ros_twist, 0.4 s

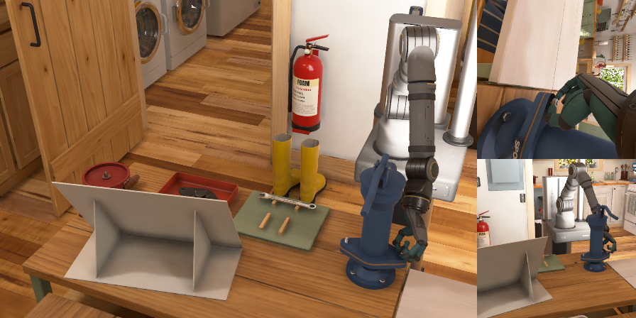R 510 99 77, 37 -45 -81, 74 67 -4, 6, tips 15 24 90, 15 50 91, 6 37 62. Base. Camera 1646 207 1035, -77 -36 -53, -41 91 -2

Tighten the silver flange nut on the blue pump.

twist: {linear: {x: -0.005, y: -0.003, z: -0.002}, angular: {x: 0.31, y: 0.06, z: -0.87}}
gripper: {position: 0.000}
thumb: {thumb_x: 0.001, thumb_y: 0.007, thumb_z: -0.002}
index: {index_x: 0.000, index_y: -0.005, index_z: -0.002}
middle: {middle_x: 0.000, middle_y: 0.000, middle_z: -0.013}
cmd_vel: {linear: {x: 0.000, y: 0.000}, angular: {z: 0.000}}
